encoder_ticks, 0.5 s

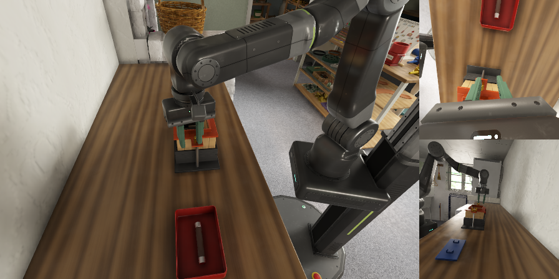R joints -33 32 69 0 80 91, 540 229 143, -1 -1 -100, 85 52 -1, 34. Torso joints 462. Base. Camera 435 614 502, 11 -74 -67, -98 -17 3
1678,2407,2830,2046,2959,3083,34,462,0,0,2048

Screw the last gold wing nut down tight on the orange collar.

1715,2428,2799,2048,2968,2932,34,462,0,0,2048
